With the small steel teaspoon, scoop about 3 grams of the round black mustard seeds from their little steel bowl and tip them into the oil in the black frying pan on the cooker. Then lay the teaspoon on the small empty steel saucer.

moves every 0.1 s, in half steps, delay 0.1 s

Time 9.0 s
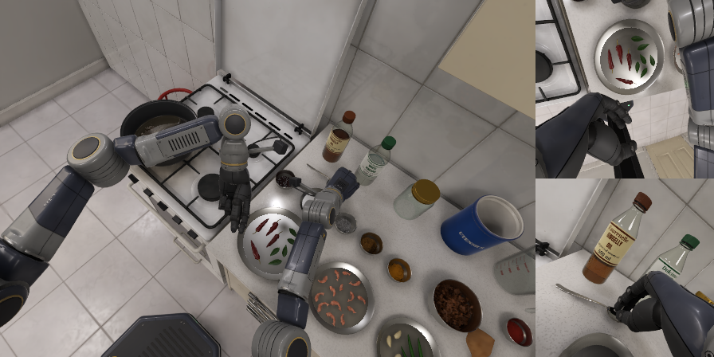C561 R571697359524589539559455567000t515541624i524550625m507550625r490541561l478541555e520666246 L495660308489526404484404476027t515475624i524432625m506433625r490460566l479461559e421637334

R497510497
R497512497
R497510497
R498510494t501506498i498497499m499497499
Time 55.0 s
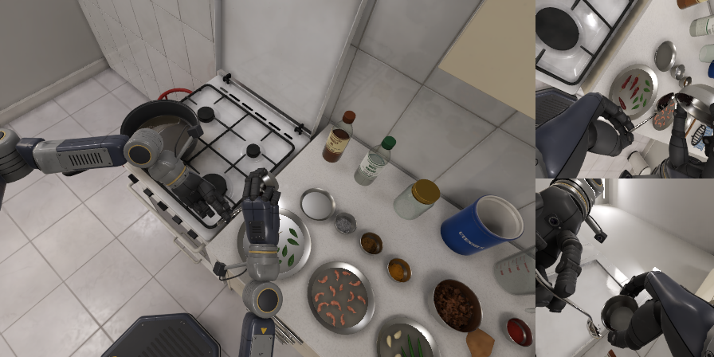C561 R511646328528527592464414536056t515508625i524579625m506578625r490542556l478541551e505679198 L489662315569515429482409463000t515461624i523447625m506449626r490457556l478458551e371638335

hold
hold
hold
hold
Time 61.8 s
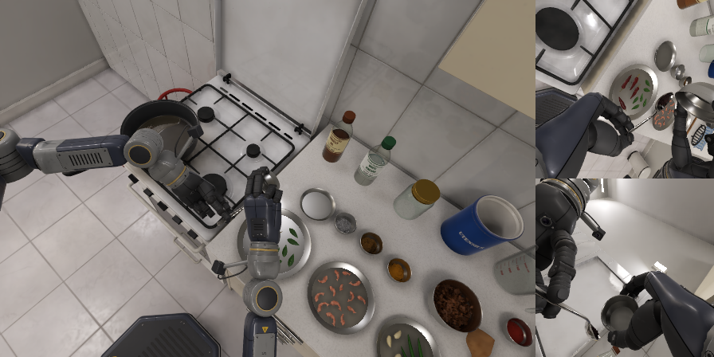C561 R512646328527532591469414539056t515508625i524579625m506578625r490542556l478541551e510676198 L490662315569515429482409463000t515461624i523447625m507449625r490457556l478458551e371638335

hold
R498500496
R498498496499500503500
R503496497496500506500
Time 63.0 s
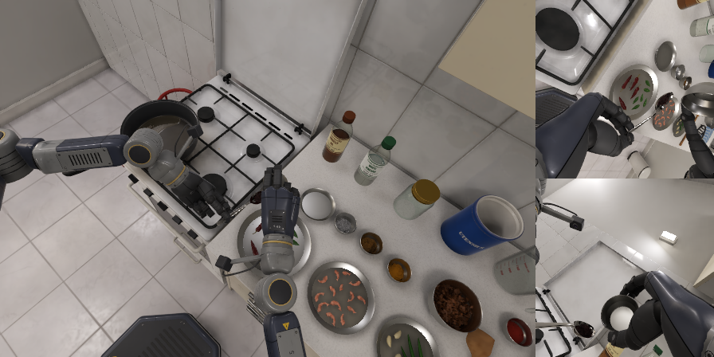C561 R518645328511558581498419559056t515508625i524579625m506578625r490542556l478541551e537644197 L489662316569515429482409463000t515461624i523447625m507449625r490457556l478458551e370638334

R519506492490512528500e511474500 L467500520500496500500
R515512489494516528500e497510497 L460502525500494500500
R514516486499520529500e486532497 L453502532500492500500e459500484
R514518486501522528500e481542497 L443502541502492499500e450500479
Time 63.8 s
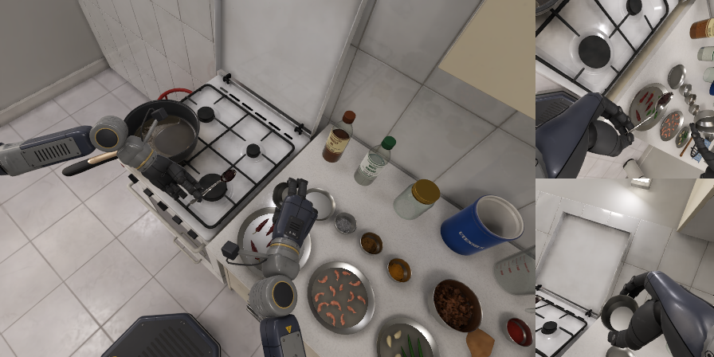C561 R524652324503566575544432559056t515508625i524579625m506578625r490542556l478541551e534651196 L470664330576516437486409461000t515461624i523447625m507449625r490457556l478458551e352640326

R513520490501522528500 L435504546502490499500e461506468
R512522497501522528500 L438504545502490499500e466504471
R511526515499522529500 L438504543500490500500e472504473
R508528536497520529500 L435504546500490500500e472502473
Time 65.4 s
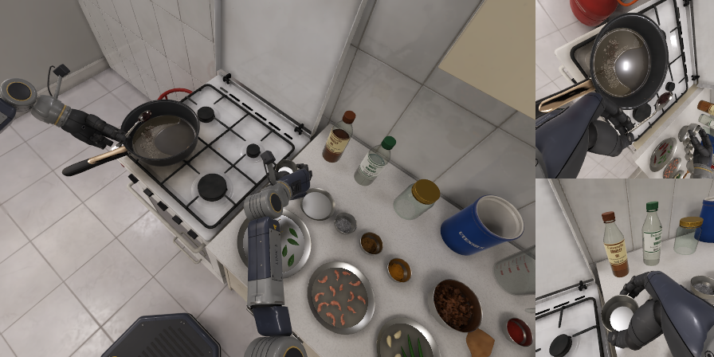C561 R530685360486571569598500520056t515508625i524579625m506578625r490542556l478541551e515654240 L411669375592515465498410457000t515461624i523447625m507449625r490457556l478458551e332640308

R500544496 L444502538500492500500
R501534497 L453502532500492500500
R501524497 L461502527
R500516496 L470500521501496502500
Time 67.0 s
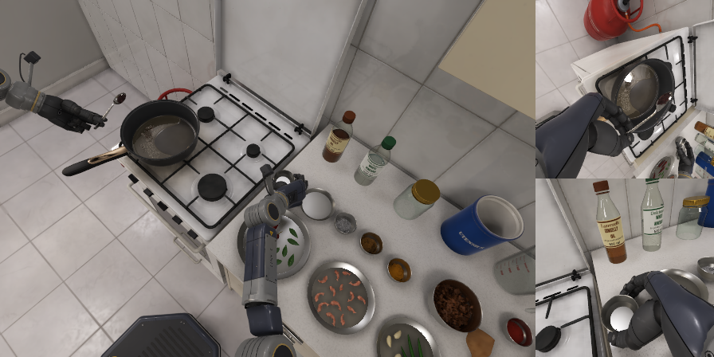C561 R530697360486571569598500520056t515508625i524579625m506578625r490542556l478541551e512658240 L394670388595515473502410456000t515461624i523447625m507449625r490457556l478458551e334638311

R501500497t501514499i500493499m500493498 L501500497500500504500
Rt500501500i500499500m500499500 L501502497500500511500
Rt500499500i500502500m500502500 L501504497500500517500e496476506
Rt500498500i500503500m500503500 L500506496500500522500
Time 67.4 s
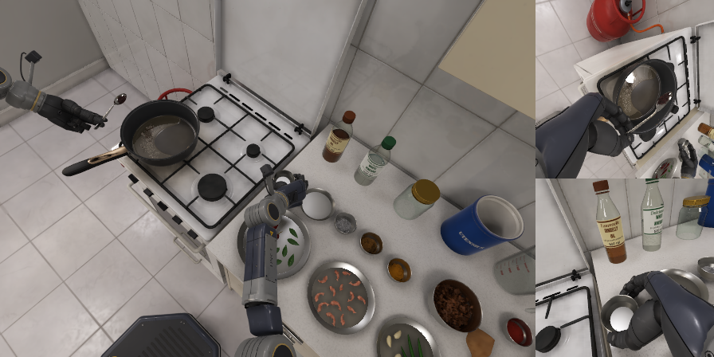C561 R531697360486571569598500520059t516506624i524579625m506579625r490542556l478541551e512658240 L394670388594520473507410457000t515461624i523447625m507449625r490457556l478458551e333636311

Rt500497500i500504500m500504500 L500508496501500528500
Rt500493500i500510500m500511500r500499502l500499501 L503510497501500534500
Rt500491500i500514500m500515500r500497503l500498505 L503512497501500534500
Rt500495500r500498506 L503512497501500534500
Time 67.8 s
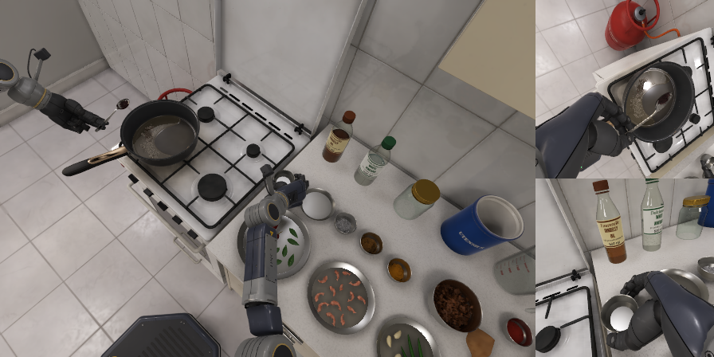C561 R531697360486571569598500520072t515500625i524588625m506587625r490542557l478541551e512658240 L394674388587541473527414456000t515461624i523447625m507449625r490457556l478458551e333629314

L503510497501500534500
Rr500500503l501500502 L503510497501500534500
R498494496r500500502l501500502 L506508498501500534500e520460528
R498488496r500500502 L507506497501500534500e522456528
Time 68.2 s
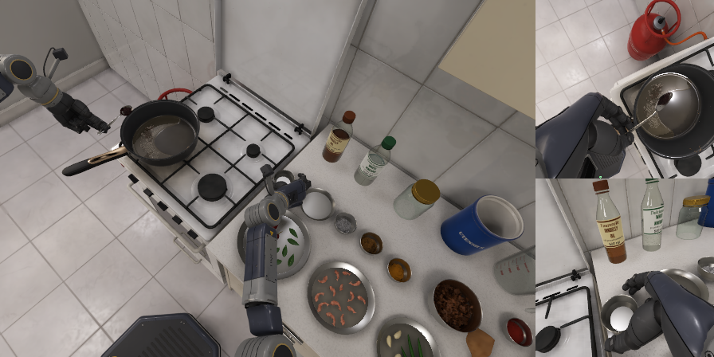C561 R531697360486571569598500520084t515497625i524596625m506596625r490540562l478539556e512657240 L394678388573563473549424456000t515461624i523447625m507449625r490457556l478458551e336621318

R501478497r500500502l500500502 L511504495501500534500
R501470497r500500502l500500502e510486503 L514500497501500534500
R500460496r500500502 L514498497500500537500
R501454493 L514500497500500537500
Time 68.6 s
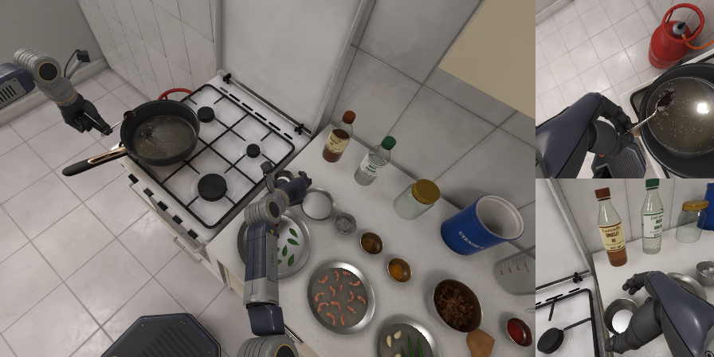C561 R530693360486571569598500520084t515497625i524596625m506596625r490540565l478539558e513656240 L396679388557578474565438456000t515461624i523447625m507449625r490457556l478458551e340614323

R502450484500502500500 L514502497501500534500
R505444474500506500500 L514500497500500532500
R506444461500508500500 L516498496500500532500
R507444449500508500500e524498473 L516498496501500534500
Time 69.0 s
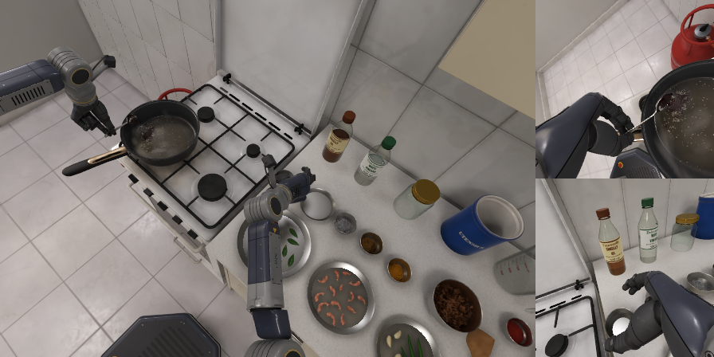C561 R531682357487571569598500518084t515497625i524596625m506596625r490540566l478539559e516655238 L398680388534590474579457456000t515461624i523447625m507449625r490457556l478458551e350608330

R509444438500510500500e525500466 L517498495501500534500
R512442428500512500500e520504464 L518498497500500532500
R513444426500514500500e518504465 L520498496500500532500
R514446427500514500500 L520498496501500534500
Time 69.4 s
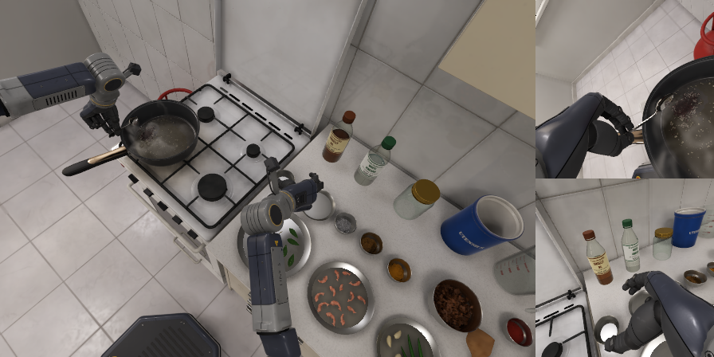C561 R533670344493571570600500510084t515497625i524596625m506596625r490540566l478539559e521656230 L401680388510596474587479456000t515461624i523447625m507449625r490457556l478458551e363605336

R517450426500514500500 L518498497501500530500
R522452422500514500500 L514498497501502523500
R527458422500512500500e517502463 L509498496500500517500
R531466423500512500500e516500461 L507498495501500513500
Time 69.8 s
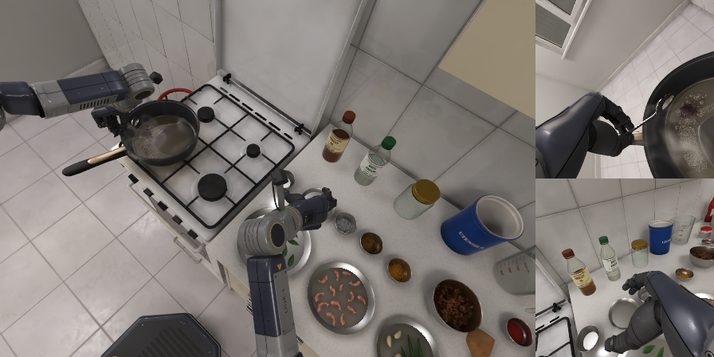C561 R538658328501571571600500499084t515497625i524596625m506596625r490540566l478539559e524657223 L404680388488596475589499455000t515461624i523447625m507449625r490457556l478458551e377606340

R535472423500512500500e511502459 L503498497
R540474423500512500500e509504458
R541476421500514500500e508504456
R542474418500514500500e506504457
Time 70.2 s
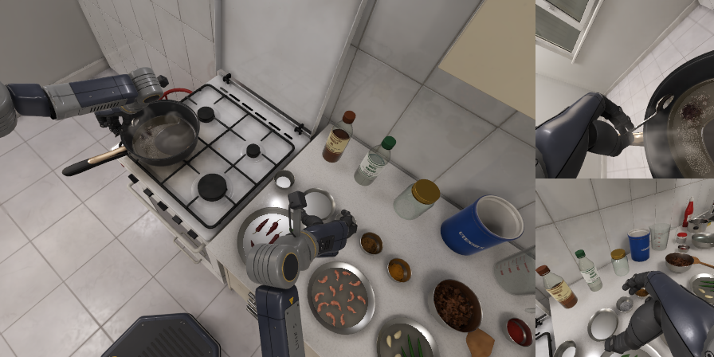C561 R546651311508570571599500489084t515497625i524596625m506596625r490540566l478539559e527658213 L404680388482595475589505455000t515461624i523447625m507449625r490457556l478458551e381607340

R541474421498512501500e507502458
R540476423498512501500e505500459
R541474421500514500500e504498457
R542474418500514500500e502498458
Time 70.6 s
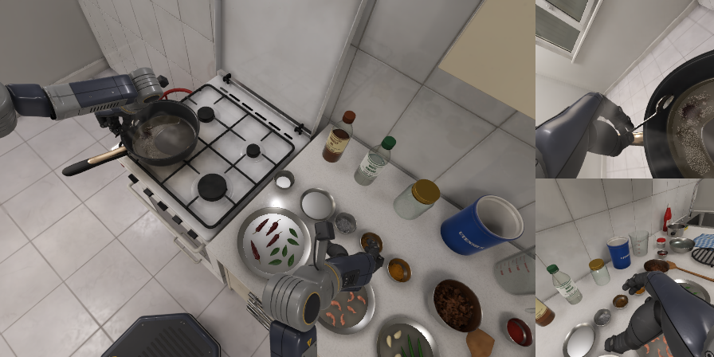C561 R555646293515571569598500479084t515497625i524596625m506596625r490540566l478539559e528659203 L404680388483595475589504455000t515461624i523447625m507449625r490457556l478458551e380607340

R542474422500512500500e501498461
R536476429500512500500e501498465
R531480440500510500500e501496471
R525484451500508500500e502496478
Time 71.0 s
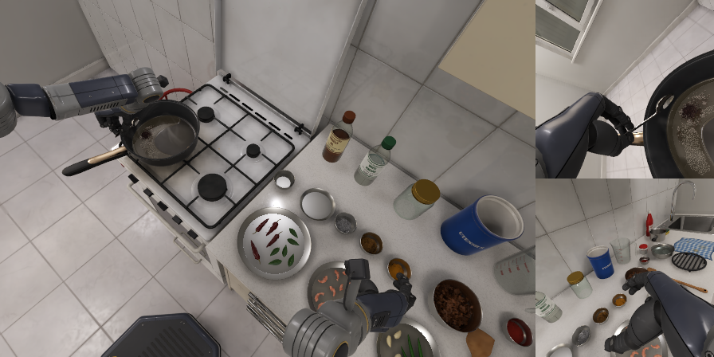C561 R566640275522571567595500469084t515497625i524596625m506596625r490540566l478539559e529658192 L404680388483595475589504455000t515461624i523447625m507449625r490457556l478458551e381607340

R518488465500506500500
R509492479500504500500
R503496490
hold
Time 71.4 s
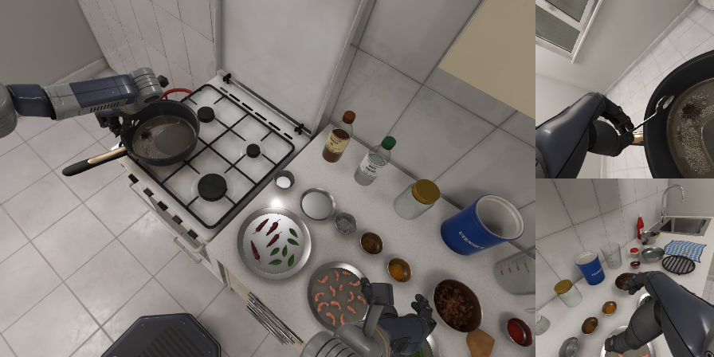C561 R569638268525571566594500465084t515497625i524596625m506596625r490540566l478539559e529658189 L405680388483595475589505455000t515461624i523447625m507449625r490457556l478458551e381607340

hold
hold
hold
hold
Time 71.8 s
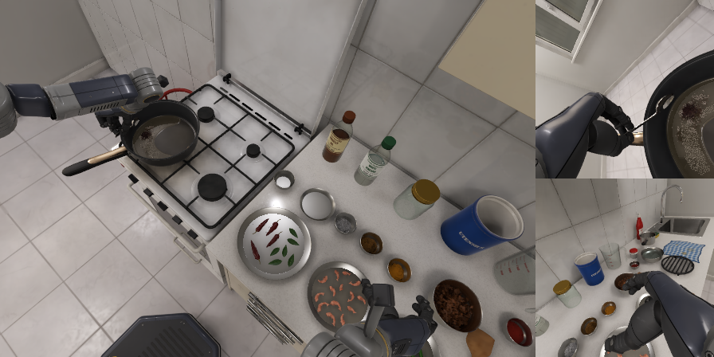C561 R569638268525571566594500465084t515497625i524596625m506596625r490540566l478539559e529658189 L404680388483595475589505455000t515461624i523447625m507449625r490457556l478458551e381607340

L497500499
hold
hold
hold
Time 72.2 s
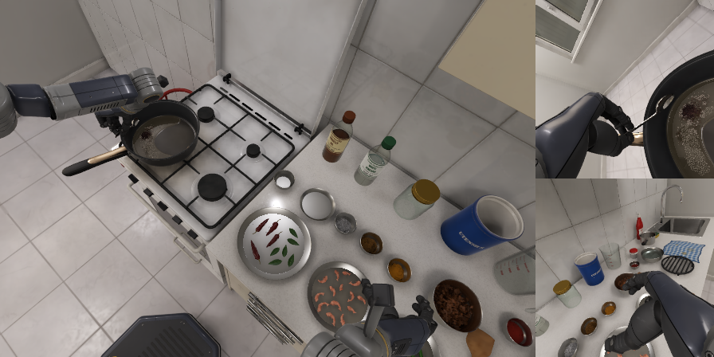C561 R569638268525571566594500465084t515497625i524596625m506596625r490540566l478539559e529658189 L404680388483595475589505455000t515461624i523447625m507449625r490457556l478458551e380607340

L497496497500500496500
L497494497501500491500
L492490497501498487500
L490488496499498481500e469484493
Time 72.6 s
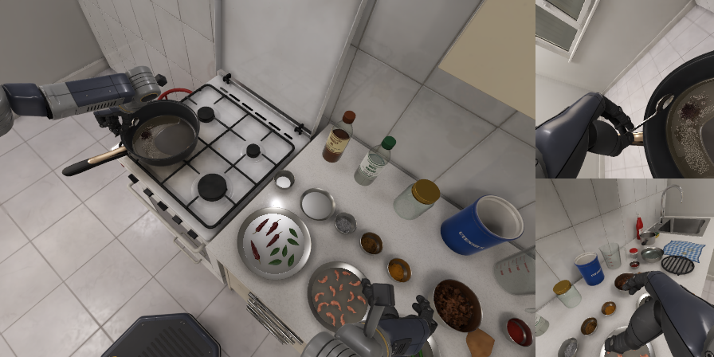C561 R569638268525571566594500465084t515497625i524596625m506596625r490540566l478539559e529658189 L404680388486596475589502455000t515461624i523447625m507449625r489457556l478458551e378607340

L488486496500500474500
L486482497500500468500
L484480498500500463500
L482480499500498463500
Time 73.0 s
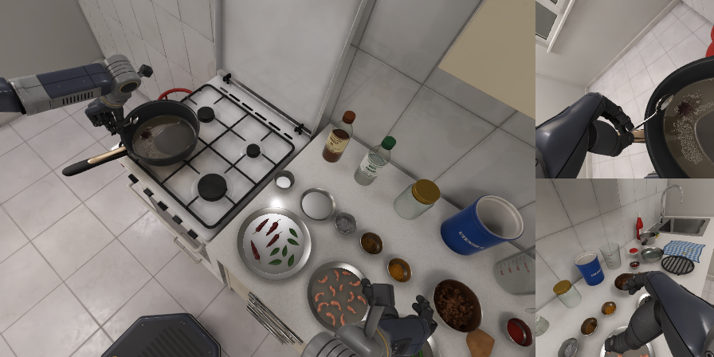C561 R569638268525571566594500465084t515497625i524596625m506596625r490540566l478539559e529658189 L403677387504597475588484456000t515461624i523447625m507449625r490457556l478458551e367603337

L483480496500498463500
L485480495500500463500
L486482497500500463500
L486484497501498465500
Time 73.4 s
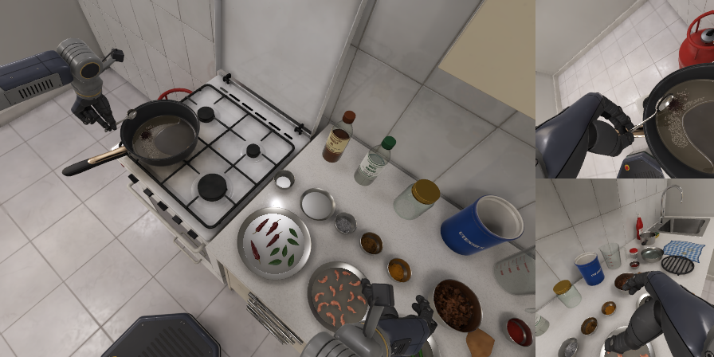C561 R569638268525571566594500465084t515497625i524596625m506596625r490540566l478539559e529658189 L400673387532591475581460456000t515461624i523447625m507449625r489457556l478458551e352604331

L486484497501498465500e456516472
L488484496500500463500
L493482494501500465500
L504484490500498468500
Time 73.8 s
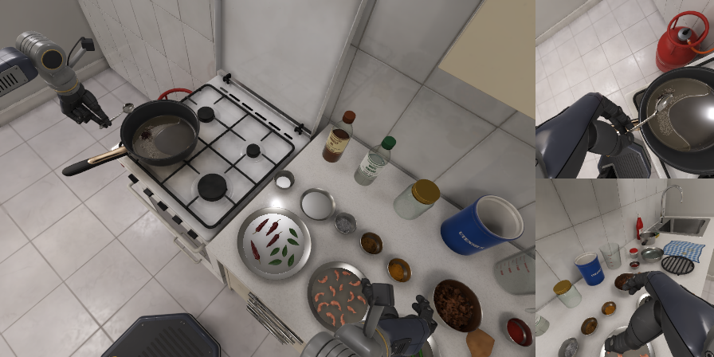C561 R569638268525571566594500465084t515497625i524596625m506596625r490540566l478539559e529658189 L398669387556579475567440457000t515461624i523447625m507449625r490457556l478458551e341608324

L521484483498496475500
L540484477497494482500
L563484470497492486500e503502501
L581484460496490491500e511496511
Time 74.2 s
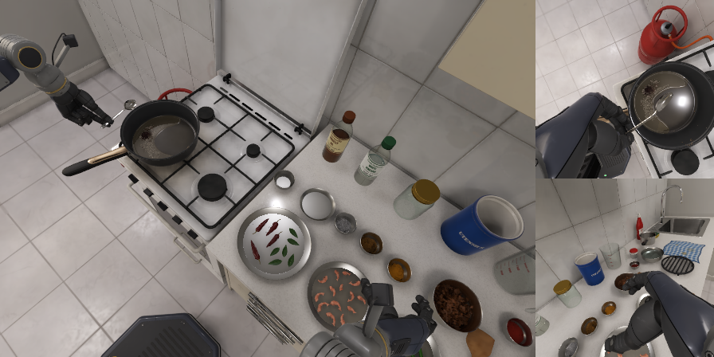C561 R569638268525571566594500465084t515497625i524596625m506596625r490540566l478539559e529658189 L403665384571566476555427459000t515461624i523447625m507449625r490457556l478458551e337613320

R500500496 L590484457495490493500e521494520
L595484457496490495500e527492524
L597484456496490495500e536488529
L597484456495490493500e541490531
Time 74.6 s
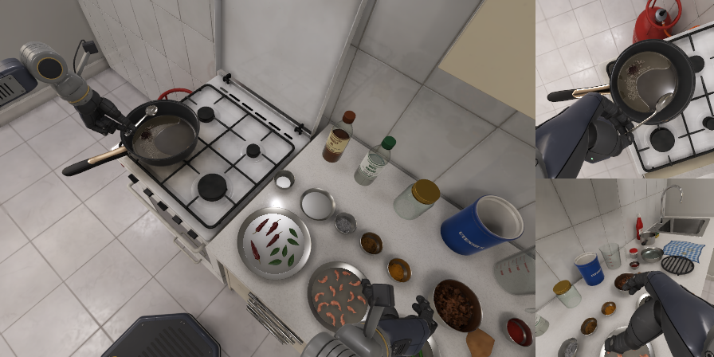C561 R569638268525571566594500465084t515497625i524596625m506596625r490540566l478539559e528658189 L423662376576562480554423466000t515461624i523447625m507449625r490457556l478458551e340612323

L591484458493490494500
L587486460496490495500
L589488459496490495500
L594490460496490495500e563486533
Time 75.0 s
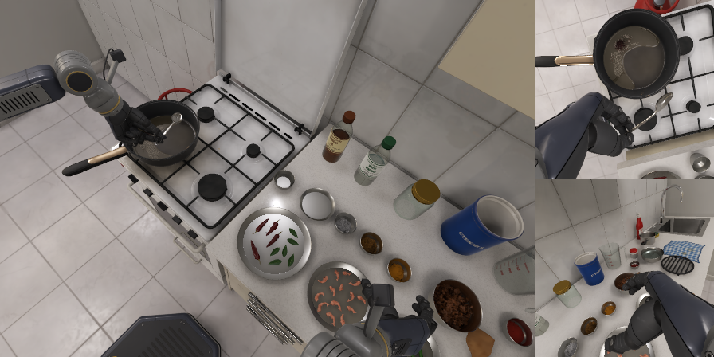C561 R569638268525571566594500465084t515497625i524596625m506596625r490540566l478539559e529658189 L444659367580558484553419473000t515461624i523447625m507449625r489457556l478458551e350610330

L596492461496490495500
L596494461496490495500
L597494463496490495500
L595496463495490493500e583494522
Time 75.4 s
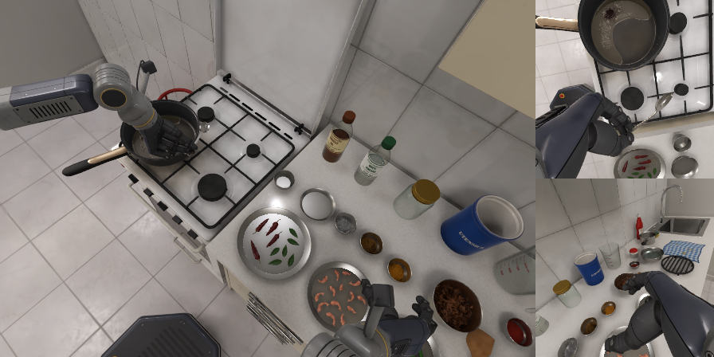C561 R569638268525571566594500465084t515497625i524596625m506596625r490540566l478539559e529658189 L466657359583555488552417480000t515461624i523447625m507449625r490457556l478458551e364608337

L591496463495490493500e580494517
L587496464496490495500e583494512
L591496463496490495500
L593494464496490495500
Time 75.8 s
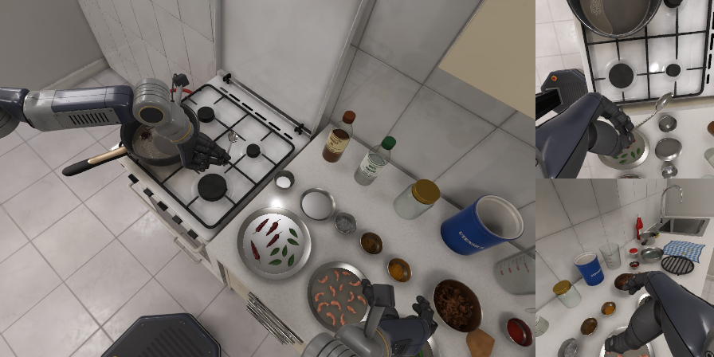C561 R569638268525571566594500465084t515497625i524596625m506596625r490540566l478539559e528658189 L488656351586551493550414488000t515461624i523447625m507449625r490457556l478458551e382607340

L583496466496492495500e581498497
L573498468497494497500e572448486
L570498469497494497500e582400469
L573494468498492496500e590402455
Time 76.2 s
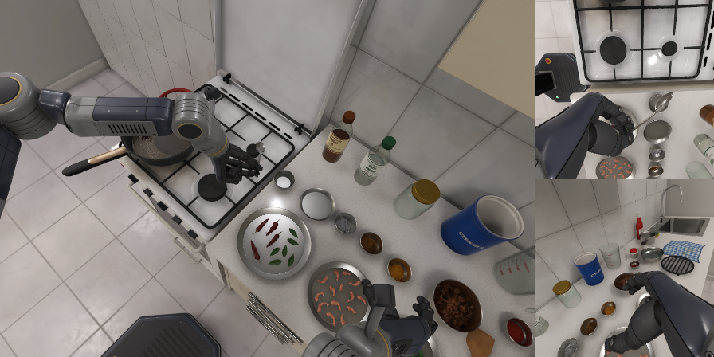C561 R569638268525571566594500465084t515497625i524596625m506596625r490540566l478539559e528658189 L510656343587549497548413494000t515461624i523447625m507449625r489457556l478458551e405596337

L580494467498492496500e594434449
L584498463498494496500e595466448
L587500460498496496500e593488447
L587500460497496497500e590504446
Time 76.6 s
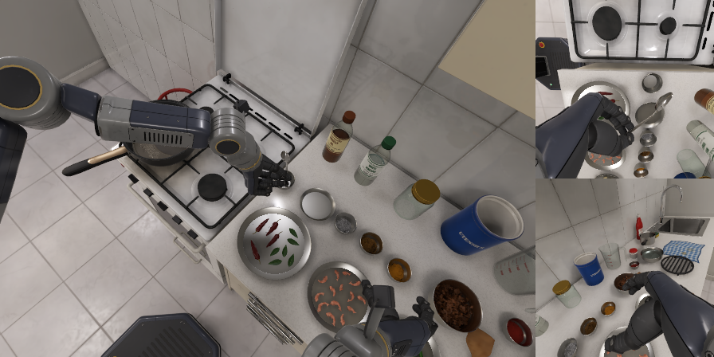C561 R569638268525571566594500465084t515497625i524596625m506596625r490540566l478539559e528658189 L526655336589546501546411498000t515461624i523447625m507449625r489457556l478458551e420586329

L584500461497496497500e585520448
L581500460498496496500e578534449
L574500463499496498500
L560500471499496498500
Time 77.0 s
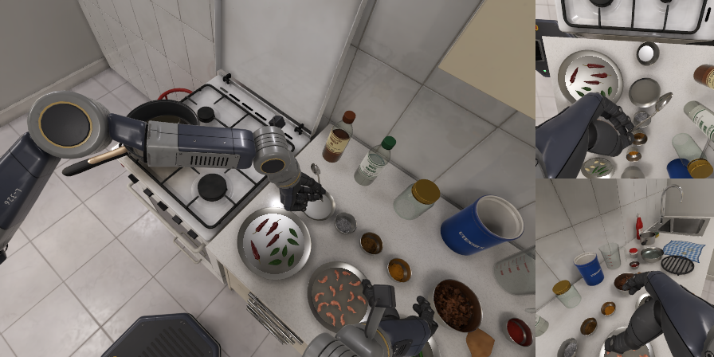C561 R570638268525571566594500465084t515497625i524596625m506596625r490540566l478539559e529658189 L548656327590544503544410501000t515461624i523447625m507449625r489457556l478458551e443592314

L544500480499496498500
L527498487
L512498493
L501498497
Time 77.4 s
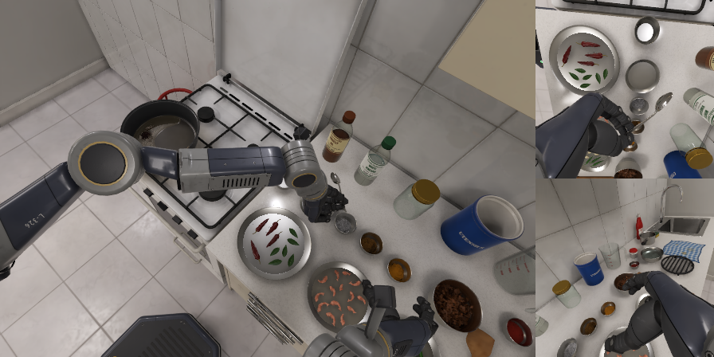C561 R570638268525571566594500465084t515497625i524596625m506596625r490540566l478539559e529658189 L558656323590544504544410503000t515461624i523447625m507449625r489457556l478458551e449597308

hold
L496498500
hold
R497500499 L496500500
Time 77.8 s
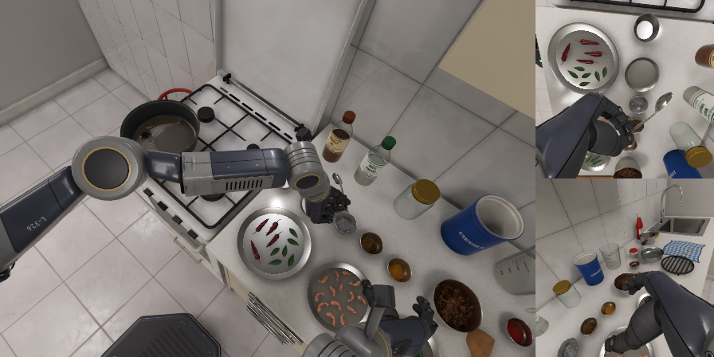C561 R569638268525571566594500465084t515497625i524596625m506596625r490540566l478539559e529658189 L558656323590544504544410503000t515461624i523447625m507449625r489457556l478458551e450598307

R497510499e500510500 L496508500e502516499
R496524500e501524502 L496524500e502530499
R496536502e501536502 L496538500e502542499
R498546501e496546500 L496546500e502548499
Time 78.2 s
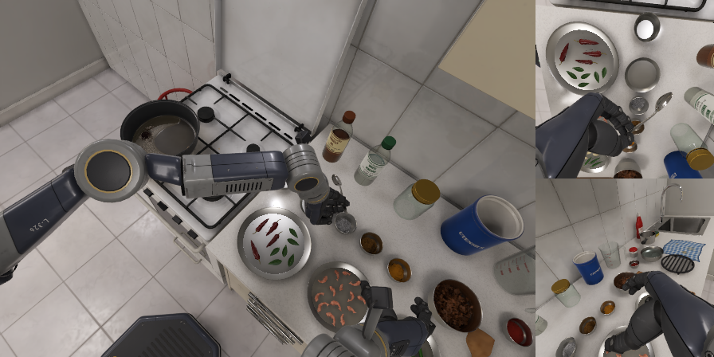C561 R569642268525571566594500465084t515497625i524596625m506596625r490540566l478539559e528663189 L558660323590544504544410503000t515461624i523447625m507449625r489457556l478458551e450603307

R497548499e493548499 L496548500e502550499
R496538500e500540500 L497538497e504544498
R496532500e503536503 L497534497e503542497
R496536500e501540502 L495538498e503544497
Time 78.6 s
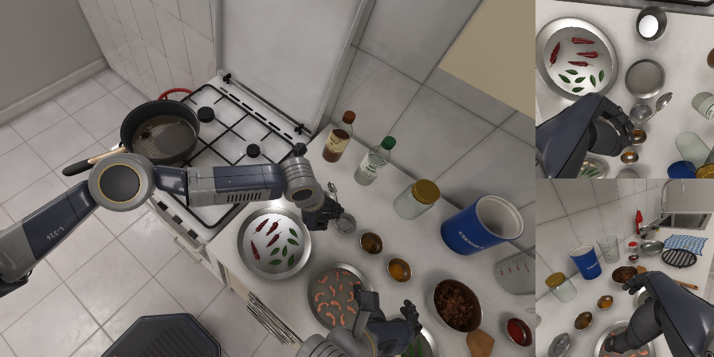C561 R570652268525571566594500465084t515497625i524596625m506596625r490540566l478539559e528673189 L558670322590544504544410503000t515461624i523447625m507449625r489457556l478458551e450612307

R497538499e501540502 L496538500e502544499
R497538499e501538502 L496536500e502544499
R497536499e503536501 L496536500e501544497
R496538500e503538501 L496538500e503544497
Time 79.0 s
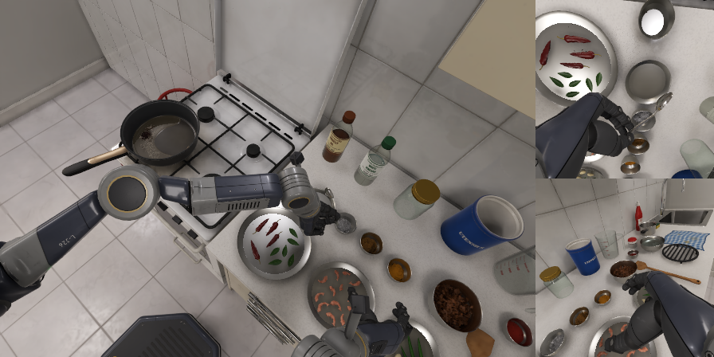C561 R570660268525571566594500465084t515497625i524596625m506596625r490540566l478539559e527680189 L558678322590544504544410503000t515461624i523447625m507449625r489457556l478458551e450619308

R496534500e503538503 L496534500e503542497
R498522501e509528505 L497522499e503536497
R498508501e506512504 L497508499
hold
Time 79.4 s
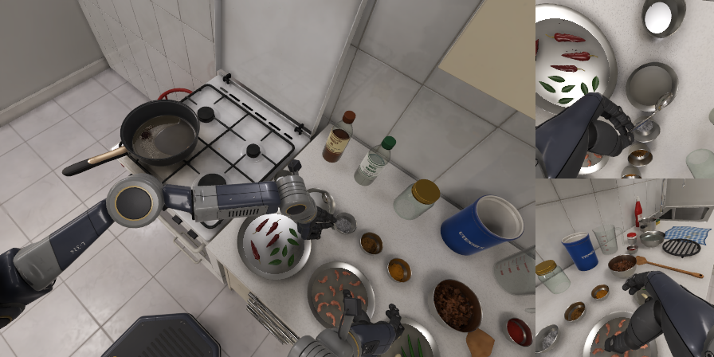C561 R570668268525571566594500465084t515497625i524596625m506596625r490540566l478539559e528688189 L558686322590544504544410503000t515461624i523447625m507449625r489457556l478458551e450627307

hold
hold
hold
L496502500
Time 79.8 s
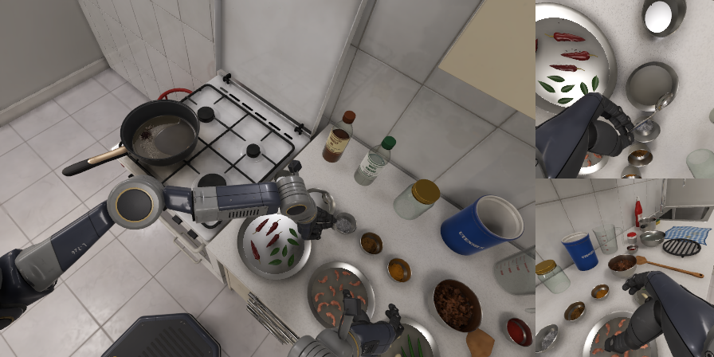C561 R570668268525571566594500465084t515497625i524596625m506596625r490540566l478539559e529688189 L558686322590544504544410503000t515461624i523447625m507449625r489457556l478458551e450628307

L494506500
L494510500502500499500
L494512500504500498500
L494516502504500500500
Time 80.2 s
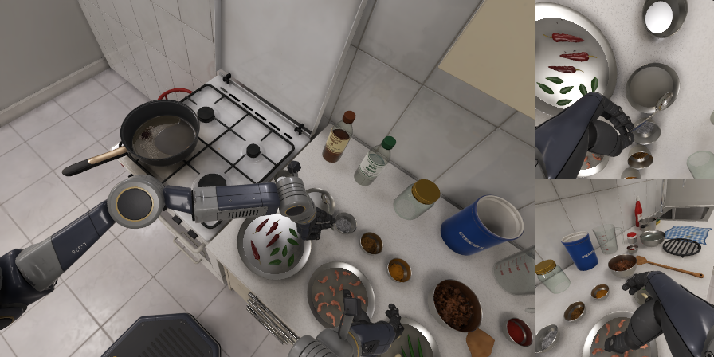C561 R570668268525571566594500465084t515497625i524596625m506596625r490540566l478539559e529688189 L558688323590544505544410502000t515461624i523447625m507449625r490457556l478458551e449628308

L494520502504500500500
L496518500
L496514500502500499500
L496510500
